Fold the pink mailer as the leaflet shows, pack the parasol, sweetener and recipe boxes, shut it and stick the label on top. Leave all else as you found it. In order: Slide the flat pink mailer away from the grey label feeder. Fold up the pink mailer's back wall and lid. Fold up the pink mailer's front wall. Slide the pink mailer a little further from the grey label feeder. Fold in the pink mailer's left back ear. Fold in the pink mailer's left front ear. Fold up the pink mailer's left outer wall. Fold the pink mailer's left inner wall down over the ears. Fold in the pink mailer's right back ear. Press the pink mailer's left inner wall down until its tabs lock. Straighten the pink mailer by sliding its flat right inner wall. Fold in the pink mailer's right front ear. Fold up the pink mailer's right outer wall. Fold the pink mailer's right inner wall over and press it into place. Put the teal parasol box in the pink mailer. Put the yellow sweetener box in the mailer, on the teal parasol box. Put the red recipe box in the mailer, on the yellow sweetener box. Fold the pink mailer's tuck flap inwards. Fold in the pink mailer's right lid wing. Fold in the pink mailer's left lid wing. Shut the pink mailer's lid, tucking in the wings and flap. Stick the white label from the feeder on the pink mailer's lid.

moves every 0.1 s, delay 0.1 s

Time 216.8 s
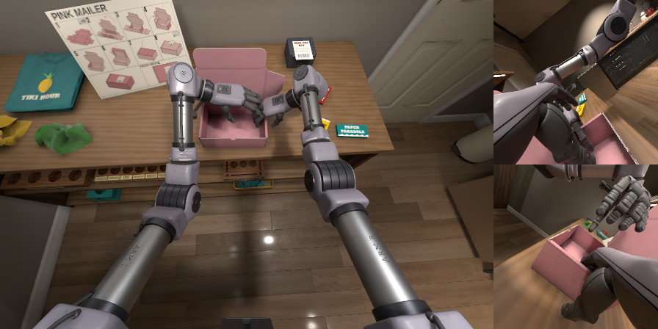C568 R516659353481598499402481494052t515514625i524580625m505580625r486581622l465580609e546607280 L494632343541591499409541502085t515503624i525403625m505403625r485401622l462404606e453620271 E500569

R500483500499502496500t500489500i501511500m500511500r499511500l498509498 L460502505500498518500t500499500i500501500m500501500
R499473500498502494500t500491500i501509500m500509500r499509500l498507498 L456502504501498516500l500502501
R498470500498502494500 L451502502502497509500
R498470500499502494500 L448503499502497504500m500501500
R498471499499502494500m500501500 L447504497502498501500
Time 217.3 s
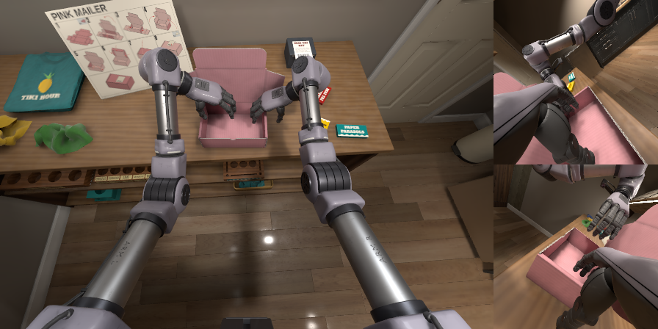C568 R516650353488599498401488497082t515498625i525596625m505595625r485596622l462594607e543608279 L470633346515599501401515498081t515501624i525406625m505405625r485405622l462407607e445617274 E500569

R509473498499505495500 L446503497502499500500
R529480494501511499500 L447502497501499499500
R546488488502516501500 L449502493500498499500
R551493485501518501500 L450501486499497499500
R547496486500518501500 L451499480499496499500
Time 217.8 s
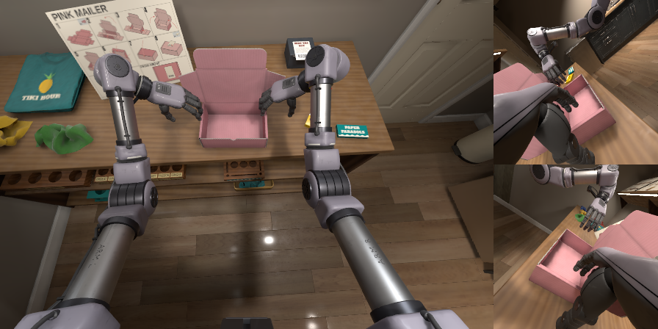C568 R526637351493600500401493512084t515498625i525596625m505596625r485596622l462593608e547614275 L442634344515599504401515496080t515501624i525406625m505406625r485405622l462407608e423619270 E500569

R543499488499518500500 L453497477498495498500
R542501487499518499500 L455497474498493496500
R542501487499518498500 L455497472499492495500
R542502487499518498500 L454497471500491495500
R542501487498519498500 L453496471500490494500
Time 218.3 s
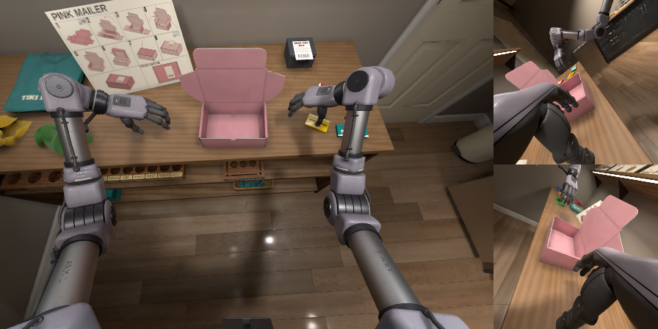C568 R550636344494600502410494544084t515498625i525596625m505596625r485596622l462593608e564626265 L417633331519598504403520485080t515501624i525406625m505406625r485405622l462407608e398620256 E500569

R541501487498518499500 L462497477500492494500
R542501487499518499500 L479498487
R542501488499518498500 L496500497500499499500
R543500488499518498500
R542501487499519498500
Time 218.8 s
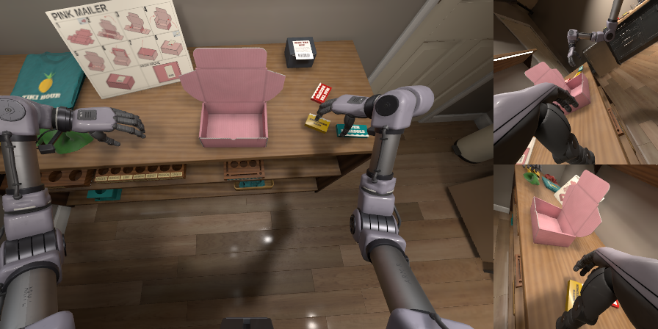C568 R574637337498600501433498574084t515498625i525596625m505596625r485596622l462593608e586631250 L403631322525596507407526475080t515501624i525406625m505406625r485406622l462407608e379615240 E500569

R541502487499518498500
R533501490499515499500
R517500495
hold
hold
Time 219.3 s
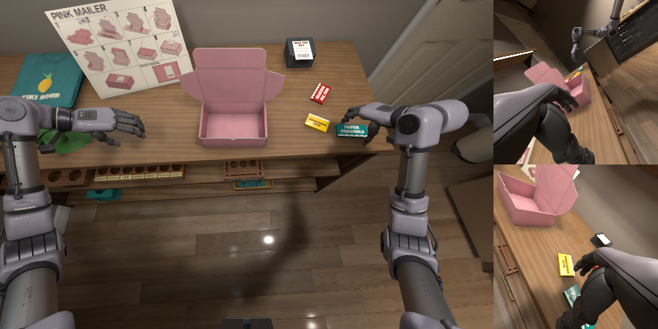C568 R589637332500600500452500588084t515498625i525596625m505596625r485596622l462593608e597629242 L403632322525596507407526474080t515501624i525406625m505406625r485406622l462407608e379615240 E500569

R500501500
B503502503
B512509512
B525518523
B534524531
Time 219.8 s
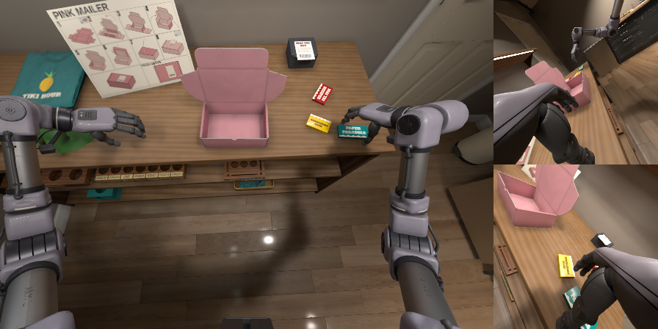C569 R590637331500600500452500588084t515498625i525596625m505596625r485596622l462593608e597629242 L403632322525597507407526474080t515501624i525406625m505406625r485406622l462407608e379615240 E500569

B535525533
B528520526
B515511514
hold
hold
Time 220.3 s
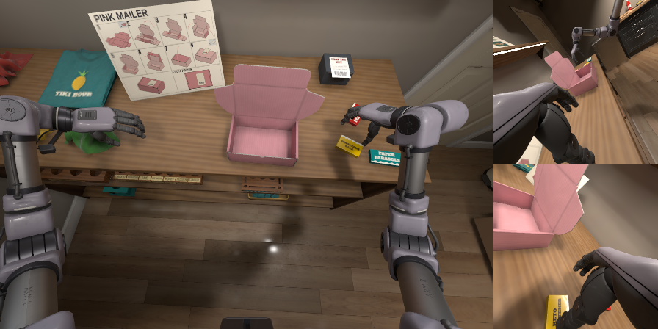C568 R589637332500600500452500588084t515498625i525596625m505596625r485596622l462593608e598629242 L402631323525597507407526475080t515501624i525406625m505406625r485406622l462407608e380615240 E500569

hold
hold
hold
hold
R516505495500507500500t500499500i500499500 Lt500497500i500501500m500501500r500501500l500501500
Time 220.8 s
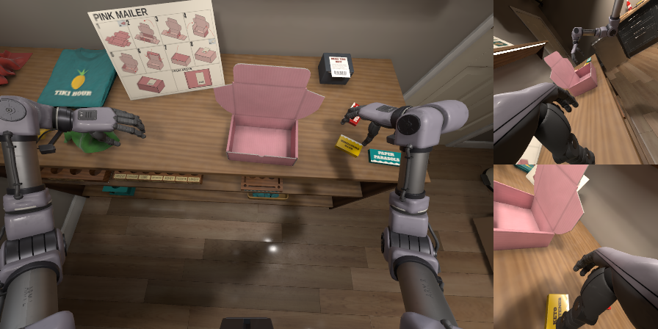C568 R589637332500600500452500588084t515498625i525596625m505596625r485596622l462593608e598629242 L403631322525597507407526475080t515501624i525406625m505406625r485406622l462407608e379615240 E500569

R531510491500515500500t500501500m500499500 Lt500494500i500504500m500505500r500504500l501504501
R538513488500518500500t500506501i500496501m500498500 Lt500491500i499508500m500508500r501507500l501506502
R538513488500518500500t500499500i500501500m500500499 Lt500489500i499510500m500510500r501510500l502508501
R537512489500518500500t500499499i500501500m500501500 Lt500489500i499510500m500510500r501511500l502510501
R538512488500518500500m500501500 Lt500489500i499510500m500511500r501511500l502510500
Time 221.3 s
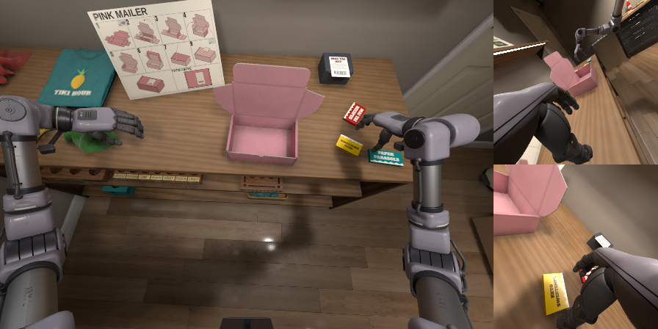C568 R604642327500600500473500596079t515500625i525594626m505595625r485596622l462593608e608626230 L403631322525597507407526474063t515492624i524414625m505414625r486413622l464414610e379615240 E500569

R538513488500518499500 Lt500489500i499510500m500511500r501510500l502509500
R537513489500518499500 Lt500490500i499511500m500511500r501510500l502510500
R537513489500518500500 Lt500491500i499511500m500511500r501511500l502510500
R535512489500516500500 Lt500491500i499511500m500511500r501511500l502510500
R522507493500510499500 Lt500491500i499511500m500511500r501511500l502510500
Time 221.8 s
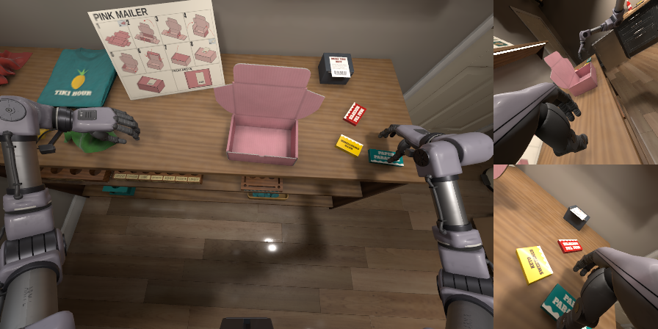C568 R625649321500600500509501600083t515498624i525595626m505596625r485596622l462593608e621617216 L403631322525597507407526474027t515475624i522432626m505433625r487432622l468432610e379615240 E500569

Lt500490500i499506500m500505500r501506500l501506500
R500500500 Lt500497500i499506500m500505500r500505500l501505500
Lt500497500
Li500503499m500501499
Lt501492498i500505498m500502499
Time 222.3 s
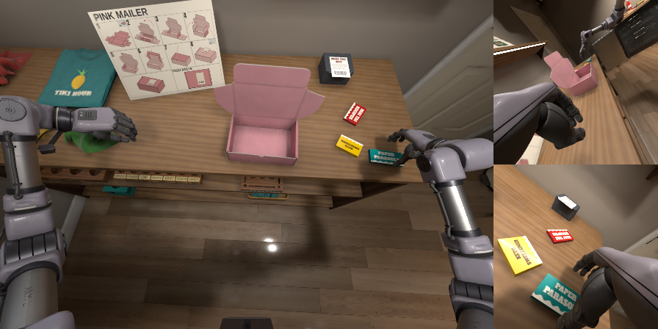C568 R629651319500600499515500599083t515498624i525595626m505596625r485596622l462593608e622617215 L403631322525597507407526474009t515466624i521442626m505442625r488442622l469441610e379615240 E500569

R500500501 Lt500498500i500499500m500501500
R501499502 Lt500498499i500501500
Lt499502501i500498501m500499501
hold
hold
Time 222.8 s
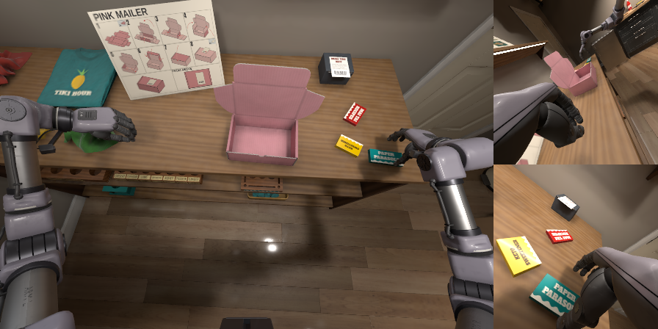C568 R629650320500600499515500599083t515498624i525595626m505596625r485596622l462593608e621617216 L403631322525597507407526475003t515462624i521444625m505443625r488442622l470442610e379615240 E500569

hold
R500508499500501500500t500504500i500498500m500497500r500497500l501497501
R500516499t500506500i500496500m500495500r500495500l501495502
R500520499500501501500t500506500m500495500r500495500l501495501
R500519500t500505500i500496500m500495500r500495500
R500519500500501500500i500496500m500495500r500495500
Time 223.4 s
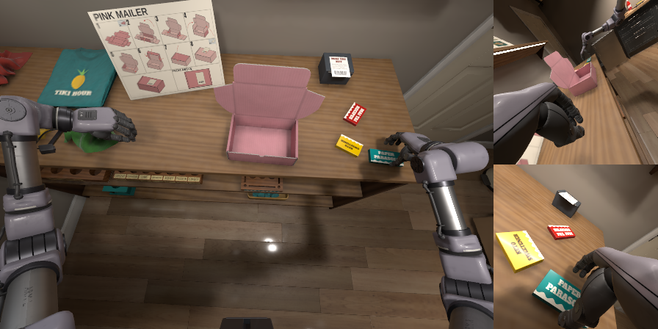C568 R630657320500600500516501599071t515505624i525591626m505590625r485591622l464587609e618621215 L403631322525597507407526475005t515463624i521444626m505443626r488442622l470442610e379615240 E500569

R500518500i500496500
R500512500t500504500i500499500m500499500
Rt500508500i500498500m500499500
Rt500500501
Rt500497500
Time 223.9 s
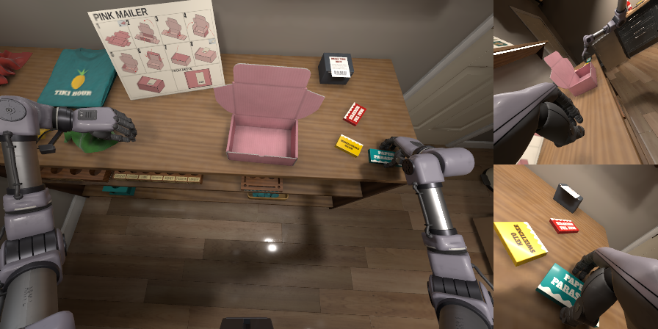C568 R630662320500600499517501599061t515511624i524587626m505587625r486587622l464587609e616624215 L403631322525597507407526475005t515463624i521444626m505443626r488442622l470442610e379615240 E500569

hold
Rt500501500i500499500m500498500r500498500l501497500
Rt500505500i500496500m500495500r500495500l501494500
Rm500495500l501494500
Rt500504500i500496500m500495500r500495500l501494500
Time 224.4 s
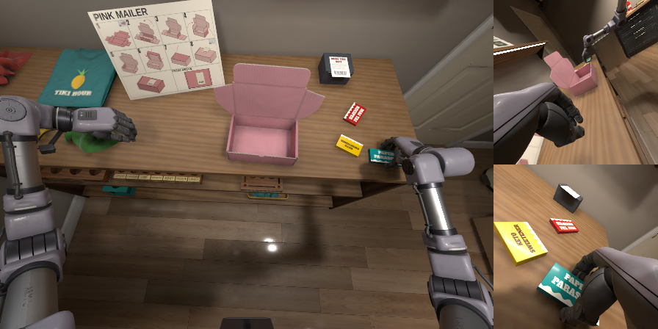C568 R630662320500600499517501599059t515510624i524584626m505583625r486584622l465582609e616624215 L403631322525597507407526475005t515463624i521443626m505443626r488442622l470442610e379615240 E500569

Rt500504500i500495500m500495500r500495500l501494500
Rt500504500m500495500r500495500l501494500
Rt500499500i500495500m500501500r500495500l501494500
Ri500495500m500501500r500501500l501495500
Rt500505500i500499500m500498500r500499500l500500501
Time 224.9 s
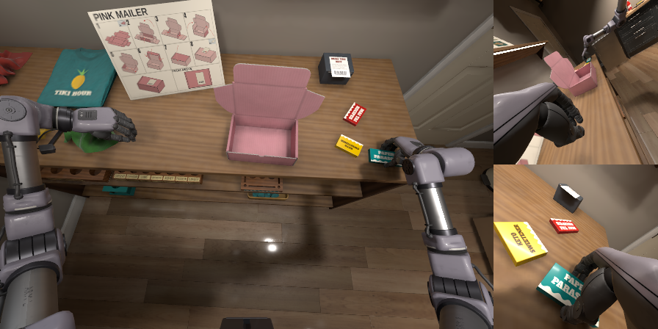C568 R630662320500600499517501599053t515511625i523578626m505580625r486578622l467573609e616624215 L403631322525597507407526475005t515463624i521443626m505443626r488442622l470442610e379615240 E500569

Rt500515498i500496499m500495499r500498500l500502500
Rt501522497i499492499m500494499
Rt501521497i499490499m500494499
Rt501521496i499488498m500492498r500496499l500499500
Rt501521497
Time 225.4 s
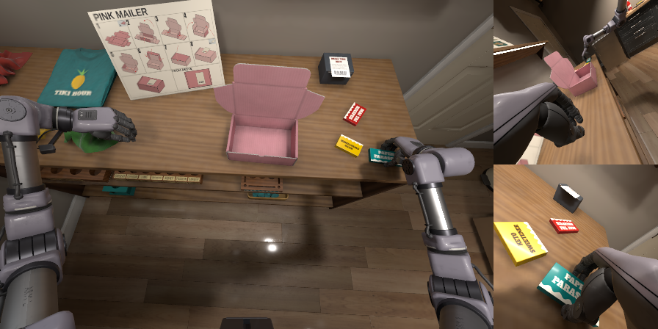C568 R630662320500600499517501599050t515514624i523578626m505579625r486579622l466574609e616624215 L403631322525597507407526475005t515463624i521443626m505443626r488442622l470442610e379615240 E500569

hold
Rm500493499l500499500
hold
R499496500
R498478500500499500500
R496461500500497500500
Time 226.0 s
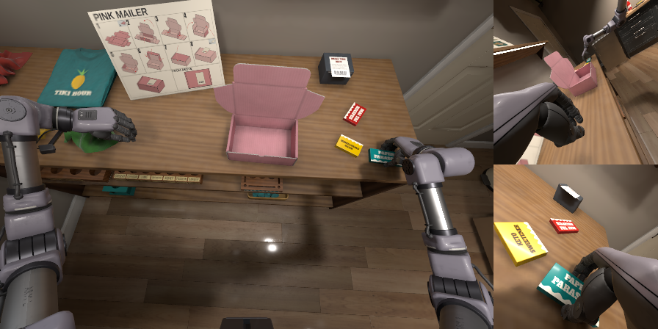C568 R629662320500600499517501599049t515513624i523577625m505578625r486578621l467572609e616624215 L403631322525597507407526474005t515463624i521443626m505443626r488442622l470442610e379615240 E500569

R486461500501491500500
R474473499500485500500
R468486498500482500500
R468492499500481500500
R468494499500481501500
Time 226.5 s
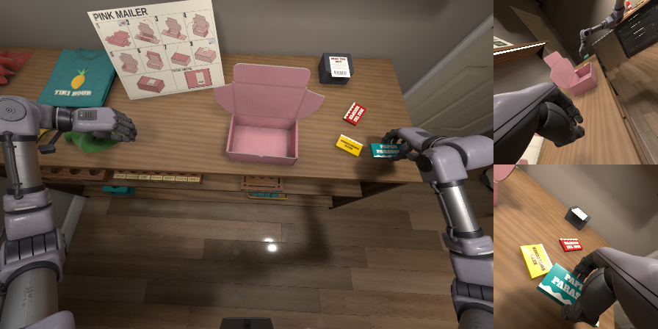C568 R620647319501600500498500600049t515513624i523577625m505578625r486578621l467572609e622616215 L403631322525597507407526474005t515463624i521443626m505443626r488442622l470442610e379615240 E500569

R468494499500481501500
R468494499500481501500
R467495499499481500500
R467494499499481500500
R467494499500481501500
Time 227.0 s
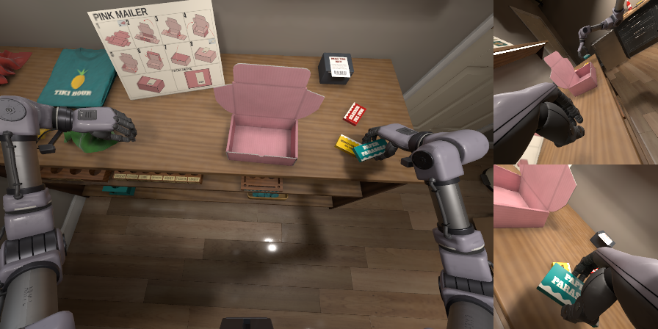C568 R603644319501600500464500593049t515513624i523577625m505578625r486578621l467572609e618620219 L403631322525597507407526475005t515463624i521443626m505443626r488442622l470442610e379615240 E500569

R468494499500481501500
R468494499500481500500
R468494499500481500500
R467495500500481500500
R468495501499482500500
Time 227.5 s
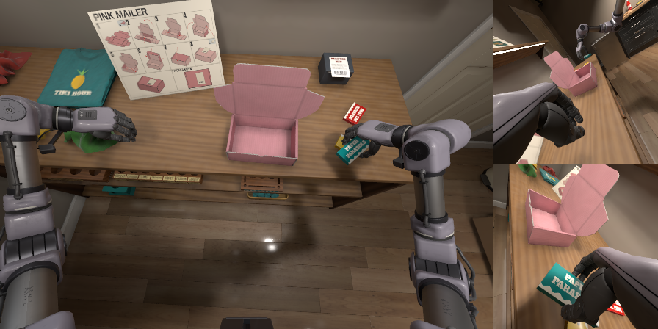C568 R586641318500600500434500575049t515513624i523577625m505578625r486578621l467572609e608627228 L403631322525597507407526475005t515463624i521443626m505443626r488442622l470442610e379615240 E500569

R467495503499481500500
R466495507499481501500
R466496509500481501500
R465496511500481500500
R465496511500481500500
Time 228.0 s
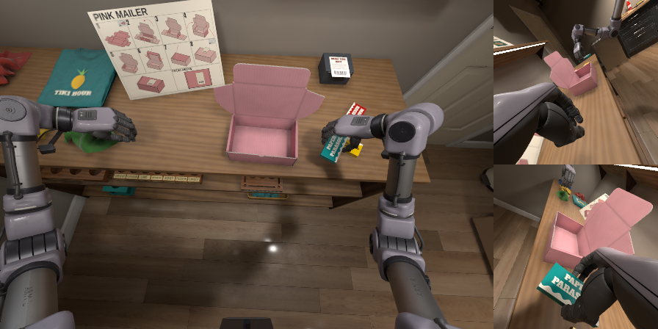C568 R567638321500600500411500546049t515513624i523577625m505578625r486578621l467572609e585634247 L403631322525597507407526475005t515463624i521443626m505443626r488442622l470442610e379615240 E500569

R466496511502483503500
R466496511505485506500
R461498510506487507500
R455499511505490507500
R449501511504495505500
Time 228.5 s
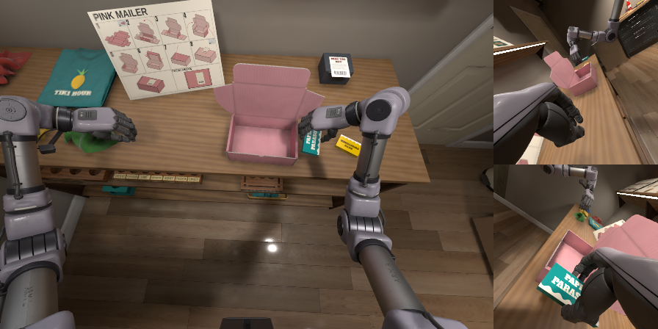C568 R550637326493600505403492521049t515513624i523577625m505578625r486578621l467572609e571633255 L403632322525597507407526475005t515463624i521443626m505443626r488442622l470442610e379615240 E500569

R449504509502499503500
R452512507500500499500
R457521507498499495500
R468535505495497491500
R481543503494495490500
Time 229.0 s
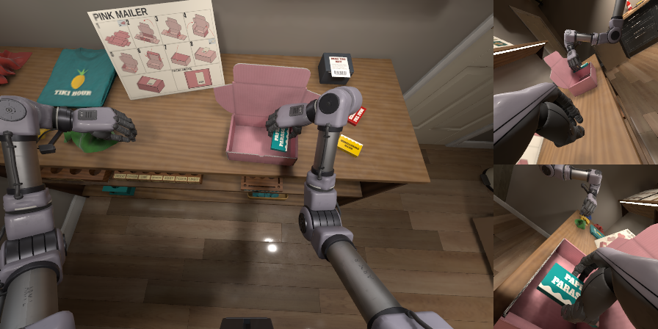C568 R524642331491599506402490516049t515513624i523577625m505578625r486578621l467572609e544633258 L403631322525597507407526475005t515463624i521443626m505443626r488442622l470442610e379615240 E500569

R493538501496495493500
R498527500
R500519500500500499500
R500518500
R500511500
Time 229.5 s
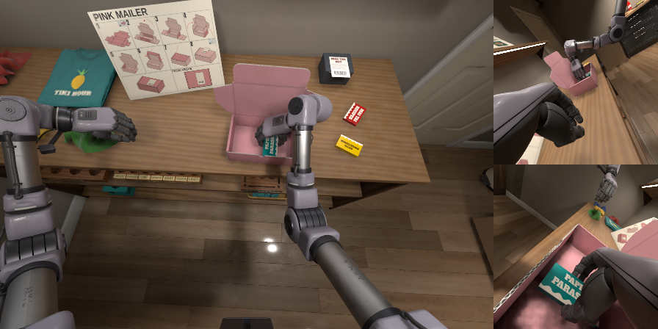C568 R520659332500600500401500510049t515513624i523577625m505578625r486578621l467572609e536632257 L403631322525597507407526475005t515463624i521443626m505443626r488442622l470442610e379615240 E500569

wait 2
Rt501517498i500492499m500495499r500498500
Rt500506500i500497500m500498500r500499500
Rt500499500i500501500m500501500r500501500
Rl500501500
Ri500501500m500501500r500501500l500502500
Rt500499500i500501500m500501500r500501500
Rt500498500i500503500m500503500r500503500l499504500
Rt500494500i501507500m500507500r499506500l498507500
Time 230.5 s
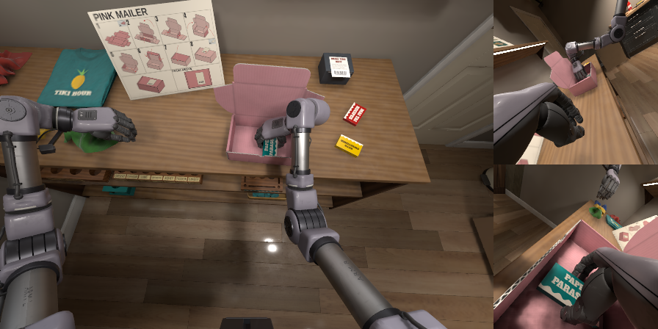C568 R520662332500600500401500511054t515511624i523580625m505580625r486580622l466574609e536633256 L403631322525597507407526474005t515463624i521443626m505443626r488442622l470442610e379615240 E500569

Rt500496500i501505500m500506500l498510500
Rt500498500m500503500r500504500l498509500
Rt500501500
hold
hold
R502478499500501503500t500497500i500504500m500504500r500504500l499503500
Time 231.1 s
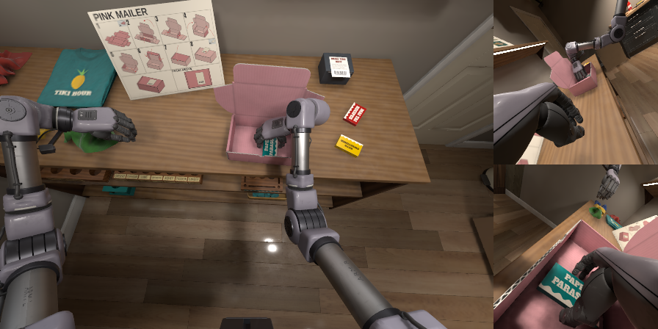C568 R520662332500600500401500511063t515507625i524585626m505586625r486586622l464586609e536633256 L403631322525597507407526475005t515463624i521443626m505443626r488442622l470442610e379615240 E500569

R504456498500502506500t500493500i501508500m500507500r499507500l499505499
R512446497502503509500t500490500i501510500m500510500r499510500l498507498
R521452495503504512500t500492500i501508500m500508500l499506498
R535469493502503509500
R548483492i500501500
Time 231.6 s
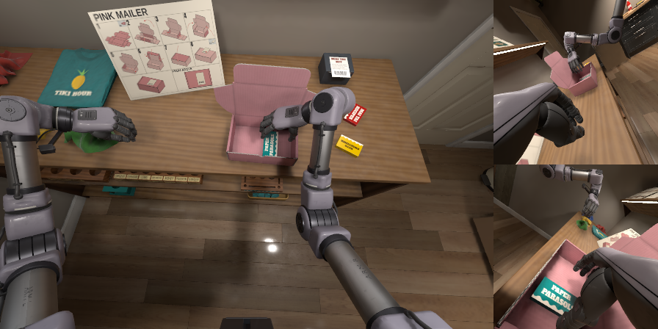C568 R525641330487599504402486515085t515497625i525597626m505597626r485596622l462594607e545633258 L403631322525597507407526474005t515463624i521443626m505443626r488442622l470442610e379615240 E500569

R552492491498502499500r500501500
R552495490497505497500
R547499490496509494500
R543501489495513492500
R539502489496516493500
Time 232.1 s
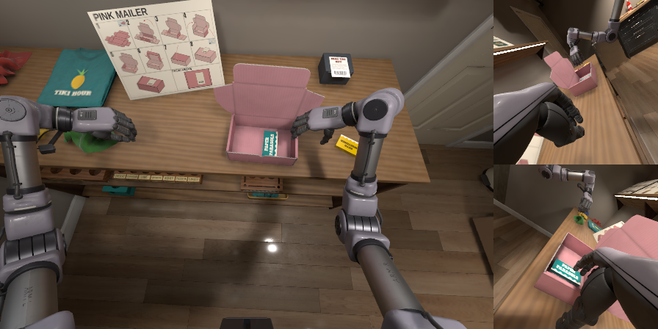C568 R551638325492600501403492525086t515496625i525597626m505597626r485597622l462594607e571634254 L403631322525596507407526474005t515463624i521443626m505443626r488442622l470442610e379615240 E500569

R538502489498518495500
R537503489500519497500
R535503490500519498500
R530503493500519498500
R525503497501519499500
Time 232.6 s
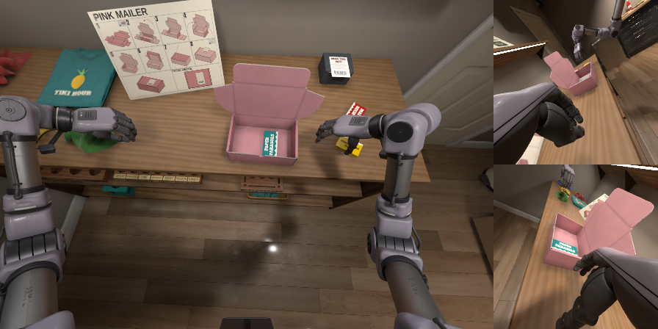C568 R571639319499600499417500556086t515496625i525597626m505597626r485597622l462594607e591634242 L403631322525597507407526474005t515463624i521443626m505443626r488442622l470442610e379615240 E500569

R518504501501519499500
R515505503500519500500
R512505504500519500500
R511505505500519499500
R509505506500519499500
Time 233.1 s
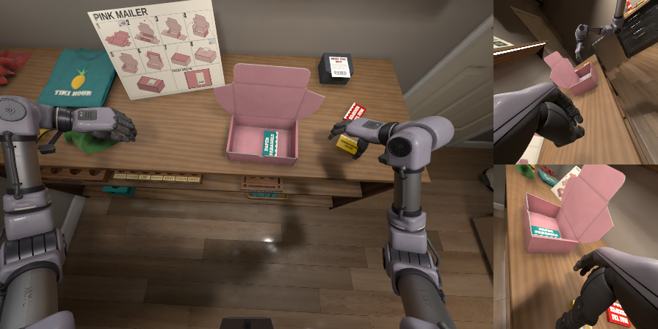C568 R580641320500600500441500581086t515496625i525597626m505597626r485598622l462594607e599633233 L403631322525597507407526474005t515463624i521443626m505443626r488442622l470442610e379615240 E500569

R509506507500519500500
R509506507500519500500
R509505507500519500500
R509505507500519499500
R509505507500519499500
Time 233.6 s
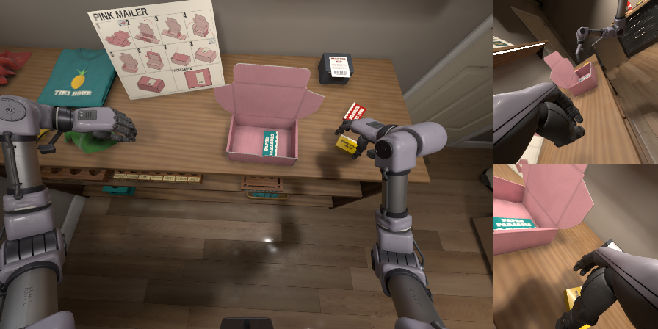C568 R585644324499600499472500596086t515496625i525597626m505597626r485598622l462594607e593637232 L403631322525597507407526474005t515463624i521443626m505443626r488442622l470442610e379615240 E500569

R509505507500519499500
R509505507500519499500
R509505507500519499500
R509506507500519500500
R509505507500519500500
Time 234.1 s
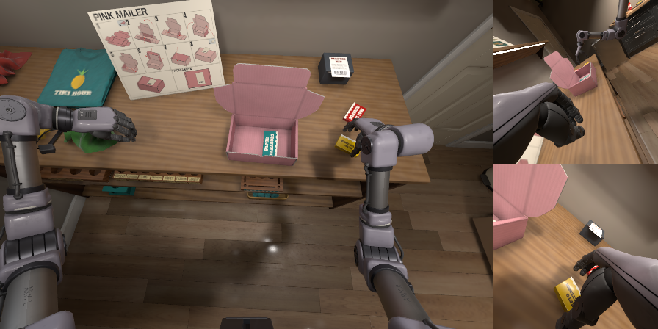C568 R590647328500600499508501600086t515496625i525597626m505597626r485598622l462594607e584640235 L403631322525597507407526474005t515463624i521443626m505443626r488442622l470442610e379615240 E500569

R509505507500519499500
R508505507500519499500
R508506507500519499500
R509505507500519499500
R509504506500518499500
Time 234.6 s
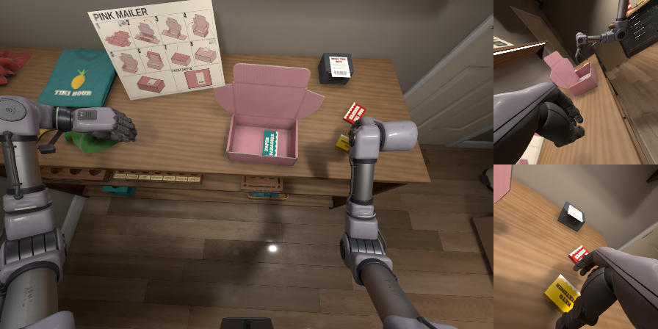C568 R595650332500600500544501590086t515496625i525597626m505597626r485598622l462594607e574641240 L403631322525597507407526474005t515463624i521443626m505443626r488442622l470442610e379615240 E500569

R505503504500511500500
hold
hold
R500500500500500499500
R500500500
hold
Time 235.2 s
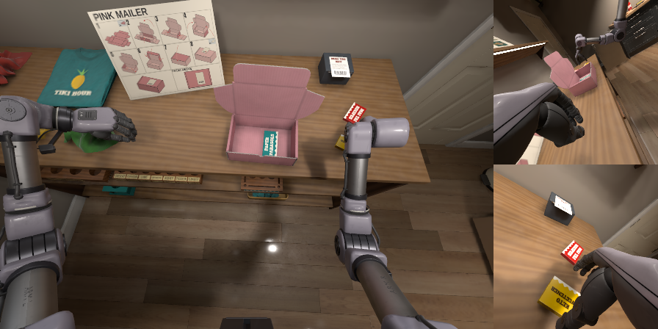C568 R596650333500600500553500585086t515496625i525597626m505597626r485598622l462594607e572641242 L403631322525597507407526475005t515463624i521443626m505443626r488442622l470442610e379615240 E500569

R500501500t500501500i500499500m500499500r500498500l500498501
R501508500500501500500t500504500i500496500m500495500r500495500l501495502
R501515500t500504500i500496500
R500519500500501500500t500504500i500496500m500495500r500495500l501496501
R500519500t500504500i500496500m500495500r500495500
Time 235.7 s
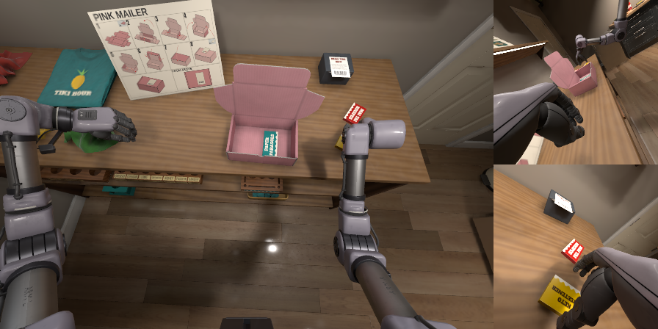C568 R597654333500600499554500584079t515500625i525593626m505593626r485593622l463590609e572642241 L403631322525597507407526475005t515463624i521443626m505443626r488442622l470442610e379615240 E500569

R500519500t500504500i500496500
R500518500t500501500i500501500m500500499
R500511500t500506500i500497500m500498500
Rt500500499i500499500m500499500
Rt500502500i500499500
